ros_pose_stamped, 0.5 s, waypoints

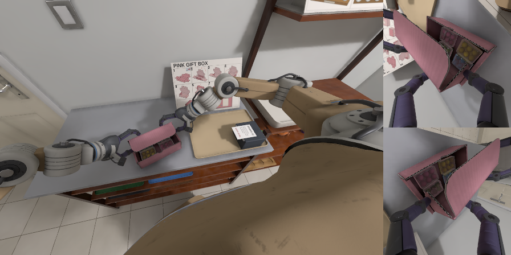R 447 -143 138, 38 60 -71, 29 65 70, 63, tips 0 -41 146, 0 39 146. L 449 17 138, 37 -60 -71, -28 66 -70, 64, tips 0 41 146, 0 -40 147. Base. Head -32 52. Camera 82 -41 599, 53 -32 -79, -52 -85 0
right_pose: {position: {x: 0.4470, y: -0.1434, z: 0.1377}, orientation: {x: 0.212, y: 0.899, z: 0.362, w: 0.126}}
right_gripper: {position: 0.0633}
right_thumb: {thumb_x: 0.0000, thumb_y: -0.0412, thumb_z: 0.1457}
right_index: {index_x: 0.0000, index_y: 0.0387, index_z: 0.1464}
left_pose: {position: {x: 0.4490, y: 0.0168, z: 0.1381}, orientation: {x: -0.203, y: 0.902, z: -0.359, w: 0.126}}
left_gripper: {position: 0.0643}
left_thumb: {thumb_x: 0.0000, thumb_y: 0.0411, thumb_z: 0.1460}
left_index: {index_x: 0.0000, index_y: -0.0398, index_z: 0.1465}
base: {forward: 0.0000, left: 0.0000, turn_left: 0.000}
head: {pan: -0.551, tilt: 0.901}

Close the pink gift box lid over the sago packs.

right_pose: {position: {x: 0.4336, y: -0.1790, z: 0.1293}, orientation: {x: 0.256, y: 0.883, z: 0.373, w: 0.123}}
right_gripper: {position: 0.0569}
right_thumb: {thumb_x: 0.0000, thumb_y: -0.0368, thumb_z: 0.1464}
right_index: {index_x: 0.0000, index_y: 0.0367, index_z: 0.1471}
left_pose: {position: {x: 0.4380, y: 0.0504, z: 0.1220}, orientation: {x: -0.163, y: 0.893, z: -0.375, w: 0.187}}
left_gripper: {position: 0.0610}
left_thumb: {thumb_x: 0.0000, thumb_y: 0.0398, thumb_z: 0.1460}
left_index: {index_x: 0.0000, index_y: -0.0388, index_z: 0.1466}
head: {pan: -0.550, tilt: 0.901}
